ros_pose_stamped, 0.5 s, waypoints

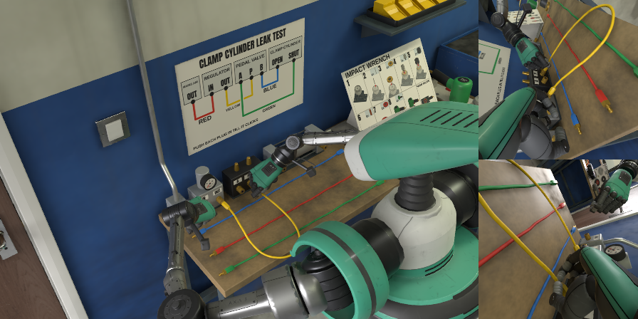R 610 -34 31, 38 6 -92, -14 99 1, 0, tips 19 39 106, 19 54 108, 7 46 62, -10 43 56, -22 42 51. L 565 222 84, 46 5 -88, -11 99 0, 7, tips 17 -31 106, 18 -64 108, 6 -43 74, -10 -40 66, -21 -39 60. Base. Camera -374 671 1139, 66 -43 -62, -58 -81 -6
right_pose: {position: {x: 0.6103, y: -0.0339, z: 0.0314}, orientation: {x: -0.066, y: 0.978, z: 0.019, w: 0.197}}
right_gripper: {position: 0.0000}
right_thumb: {thumb_x: 0.0186, thumb_y: 0.0388, thumb_z: 0.1057}
right_index: {index_x: 0.0189, index_y: 0.0535, index_z: 0.1078}
right_middle: {middle_x: 0.0067, middle_y: 0.0455, middle_z: 0.0625}
right_ring: {ring_x: -0.0099, ring_y: 0.0434, ring_z: 0.0562}
right_little: {little_x: -0.0218, little_y: 0.0418, little_z: 0.0507}
left_pose: {position: {x: 0.5653, y: 0.2225, z: 0.0839}, orientation: {x: -0.056, y: 0.969, z: 0.014, w: 0.241}}
left_gripper: {position: 0.0073}
left_thumb: {thumb_x: 0.0173, thumb_y: -0.0311, thumb_z: 0.1064}
left_index: {index_x: 0.0177, index_y: -0.0636, index_z: 0.1078}
left_middle: {middle_x: 0.0065, middle_y: -0.0433, middle_z: 0.0744}
left_ring: {ring_x: -0.0098, ring_y: -0.0399, ring_z: 0.0663}
left_little: {little_x: -0.0213, little_y: -0.0388, little_z: 0.0596}
base: {forward: 0.0000, left: 0.0000, turn_left: 0.000}

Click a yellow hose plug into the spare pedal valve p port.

right_pose: {position: {x: 0.6060, y: -0.0334, z: 0.0309}, orientation: {x: -0.064, y: 0.978, z: 0.019, w: 0.197}}
right_gripper: {position: 0.0002}
right_thumb: {thumb_x: 0.0215, thumb_y: 0.0629, thumb_z: 0.0881}
right_index: {index_x: 0.0248, index_y: 0.0301, index_z: 0.0891}
right_middle: {middle_x: 0.0067, middle_y: 0.0455, middle_z: 0.0626}
right_ring: {ring_x: -0.0100, ring_y: 0.0435, ring_z: 0.0562}
right_little: {little_x: -0.0214, little_y: 0.0418, little_z: 0.0507}
left_pose: {position: {x: 0.5657, y: 0.2226, z: 0.0836}, orientation: {x: -0.056, y: 0.969, z: 0.014, w: 0.240}}
left_gripper: {position: 0.0074}
left_thumb: {thumb_x: 0.0173, thumb_y: -0.0302, thumb_z: 0.1063}
left_index: {index_x: 0.0177, index_y: -0.0633, index_z: 0.1077}
left_middle: {middle_x: 0.0057, middle_y: -0.0431, middle_z: 0.0744}
left_ring: {ring_x: -0.0099, ring_y: -0.0400, ring_z: 0.0654}
left_little: {little_x: -0.0207, little_y: -0.0389, little_z: 0.0592}
base: {forward: -0.0003, left: 0.0000, turn_left: 0.000}
